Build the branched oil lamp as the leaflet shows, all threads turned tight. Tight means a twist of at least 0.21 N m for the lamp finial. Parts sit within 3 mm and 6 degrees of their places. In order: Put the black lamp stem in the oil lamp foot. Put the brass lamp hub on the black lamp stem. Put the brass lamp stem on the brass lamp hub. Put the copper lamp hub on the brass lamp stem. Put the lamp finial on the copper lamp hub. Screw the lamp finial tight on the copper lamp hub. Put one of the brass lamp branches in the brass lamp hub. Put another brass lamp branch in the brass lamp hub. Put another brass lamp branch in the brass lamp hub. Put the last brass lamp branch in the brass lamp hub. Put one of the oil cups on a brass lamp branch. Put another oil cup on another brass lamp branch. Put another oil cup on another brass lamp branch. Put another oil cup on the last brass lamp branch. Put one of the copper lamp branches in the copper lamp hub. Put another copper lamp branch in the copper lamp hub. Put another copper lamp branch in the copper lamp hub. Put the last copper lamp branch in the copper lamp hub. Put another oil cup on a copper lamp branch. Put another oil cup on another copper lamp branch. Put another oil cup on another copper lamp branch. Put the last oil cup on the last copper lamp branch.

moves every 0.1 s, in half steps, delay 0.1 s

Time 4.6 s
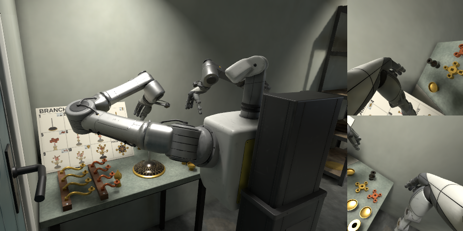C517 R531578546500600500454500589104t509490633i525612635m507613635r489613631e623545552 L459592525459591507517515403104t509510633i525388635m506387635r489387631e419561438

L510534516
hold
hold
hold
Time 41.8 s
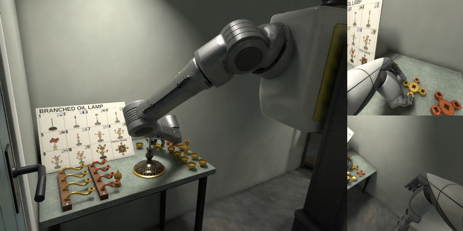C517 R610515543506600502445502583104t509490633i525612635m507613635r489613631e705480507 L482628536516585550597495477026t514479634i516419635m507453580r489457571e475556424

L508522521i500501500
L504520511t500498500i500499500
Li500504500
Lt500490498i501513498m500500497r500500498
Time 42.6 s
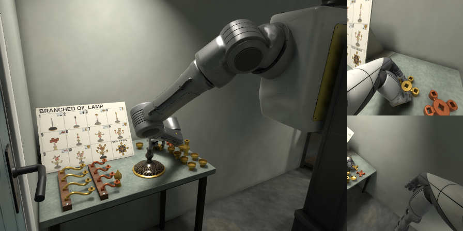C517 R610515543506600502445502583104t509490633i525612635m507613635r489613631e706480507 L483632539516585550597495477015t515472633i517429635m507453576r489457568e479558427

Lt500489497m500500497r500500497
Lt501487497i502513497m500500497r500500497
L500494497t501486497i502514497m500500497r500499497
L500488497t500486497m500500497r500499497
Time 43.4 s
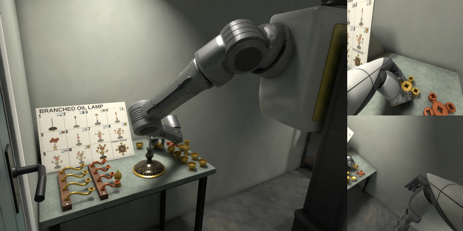C517 R610515543506600502445502583104t509490633i525612635m507613635r489613631e706480507 L483629539516585550597495477015t515472634i516429635m507453569r489455561e477556427

Lt501480495i503520494m500499499
Lt501480495
L500492497t501480495
L500476497t501481495
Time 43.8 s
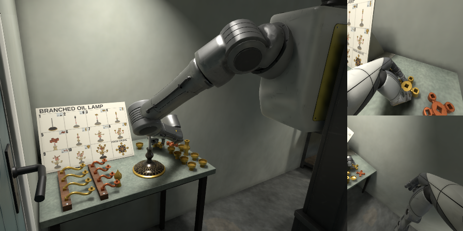C517 R610515543506600502445502583104t509490633i525612635m507613635r489613631e706480507 L483628539516585550597495477015t515471634i516429635m507452568r489453560e477556427

L498454496t501481495
L495424490t501481495e467466495
L490400484500502500500t501481495e454452489
L481376476500508500500t501481495e439432476
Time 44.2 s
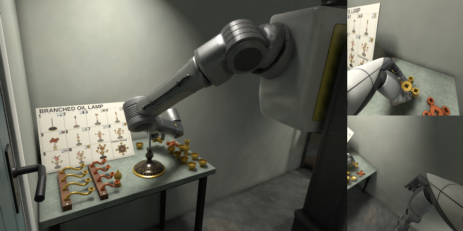C517 R610515543506600502445502583104t509490633i525612635m507613635r489613631e706480507 L482618538516585550597495477015t515471634i516429635m507452568r489453560e473553425

L474364466501518498500t501481495e429416459
L467360458501530496500t500480494e423398446
L463362454501538493500t500480494e423382433
L457362449501546487500t500480494e430366423
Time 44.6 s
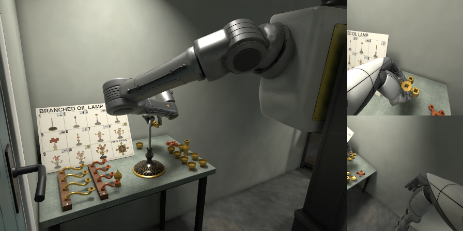C517 R610515543506600502445502583104t509490633i525612635m507613635r489613631e706480507 L477592531524585547593494463015t515472634i516429635m507452568r489453560e459537417

L454368446502550483500t500481495e441350419
L455382445502550483500t500481495
L457396449500548484500t500481494
L463416457498542487500t500481494
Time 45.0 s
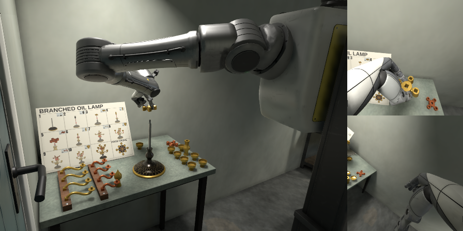C517 R609515543506600502445502583104t509490633i525612635m507613635r489613631e706480507 L469568520547581536575486435015t515472634i516429635m507452568r489453560e447509401

L467432465499536492500t500481494
L473446471498532496500t500481495
L478454473500528497500t500481495
L483464477500524500500t500481495
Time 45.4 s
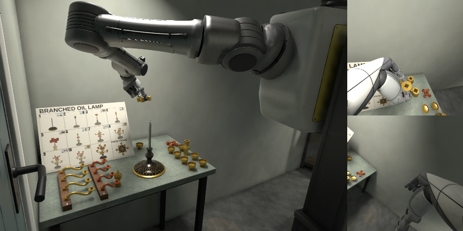C517 R609515543506600502445502583104t509490633i525612635m507613635r489613631e705480507 L464555513558578522555481419015t515471634i516429635m507452568r489453560e446489394

L486470480502520501500t500481495
L490476484500518503500t500480495
L493480486500514503500t500480495
L498488490500508500500t500481494
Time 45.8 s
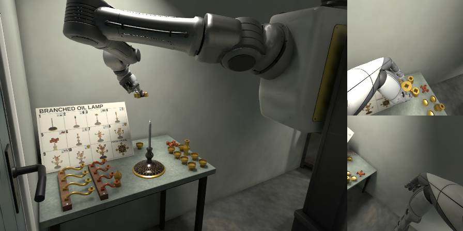C517 R609515543506600502445502583104t509490633i525612635m507613635r489613631e705480507 L461550509560579514544482412015t515472634i516429635m507452568r489453560e446485392

L500494494500504500500t499481494
L503496497t499481494
Lt499481494
Lt499481495
Lt499481495
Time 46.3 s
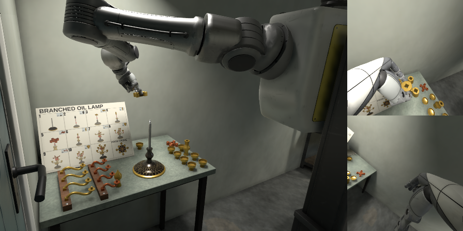C517 R609515543506600502445502583104t509490633i525612635m507613635r489613631e705480507 L460550508561579512541482411015t515472634i516429635m507452568r489453560e446484392

Lt499481495
L504494498t499481494
Lt499480494
Lt499480494
Lt499481495
Lt499481495
R503500497 Lt499481494
R503506497 Lt499481494
R504514498e497518503 L504494498t499481494e500508506
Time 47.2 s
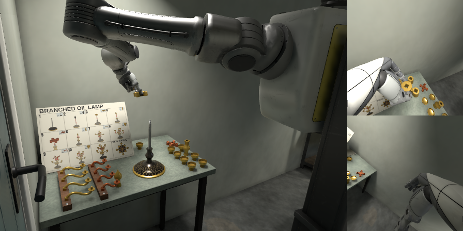C517 R609515543506600502445502583104t509490633i525612635m507613635r489613631e705480507 L460549508561579512541482411015t515472634i516429635m507452568r489453560e446484392

R504522498e497528503 Lt499481495e502514504
R504530498e496536502 Lt499481495e502522501
R504534498e496538502 L501494498t499481495e502526501
R503536497e496542502 Lt498481494e502530501
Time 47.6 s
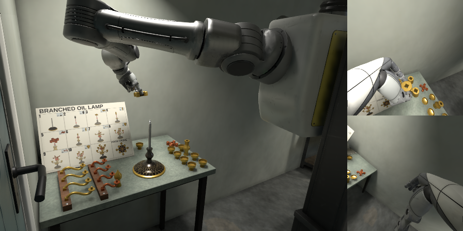C517 R609520543506600502445502583104t509490633i525612635m507613635r489613631e706485507 L461549508560579513541483411015t515472634i516429635m507452568r489453560e446486392

R503538497e496544502 Lt498480494e502530501
R503540497e496544502 Lt498480494e502532501
R503538500e497542503 Lt498481495e502530501
R503536500e497540503 Lt498481494e500530503
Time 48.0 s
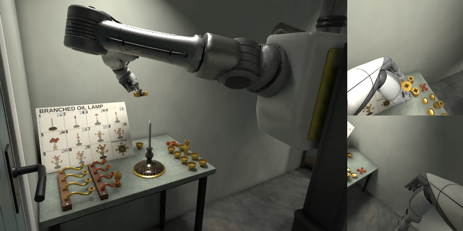C517 R610529543506600502445502583104t509490633i525612635m507613635r489613631e706495507 L460549508560579513541483411015t515472634i516429635m507452568r489453560e447493390

R503532497e497536503 Lt498481494e502528504
R503526497e496530502 Lt498481494e500524506
R503518497e495524503 L504498498t498481495
R501508498 Lt498481495
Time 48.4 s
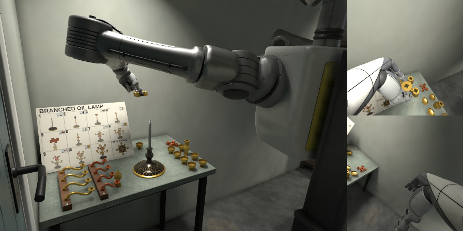C517 R610535543506600502445502583104t509490633i525612635m507613635r489613631e706500507 L460549508560579513541482411015t515472634i516429635m507452568r489453560e447497390

R503504497 L503498497t498481495
Lt498481494
Lt498480494
Lt498480494
Lt498481494
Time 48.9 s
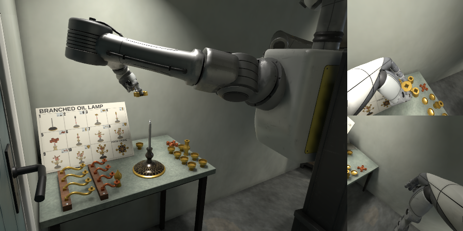C517 R609537543506600502445502583104t509490633i525612635m507613635r489613631e705501507 L461549508561579512541482411015t515472634i516429635m507452568r489453560e447498390

L500496497t498481494
L498492493500506503500t498481494
L496488489500510503500t498481495
L493482483502516504500t498481495
L487478475503524505500t497481495
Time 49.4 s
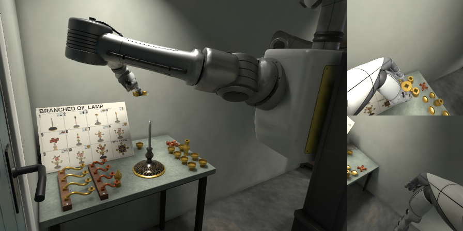C517 R609537543506600502445502583104t509490633i525612635m507613635r489613631e705501507 L460548507560579510537483409015t515472634i516429635m507452568r489453560e447497390

L479472463508538509500t497480494
L474476448511554512500t497480494
L471488432514568512500t497480494
L484520425512566508500t497480494
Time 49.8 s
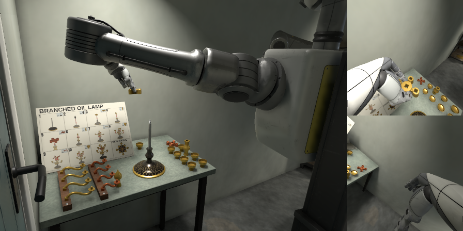C517 R609537543506600502445502583104t509490633i525612635m507613635r489613631e705501507 L455544498555583497509490401015t515472634i516429635m507452568r489453560e447497388

L508562424507548504500t497481494
L533590435502526501500t497480494
R504498498 L549590453t497481494
L551568473500504500500t497481494
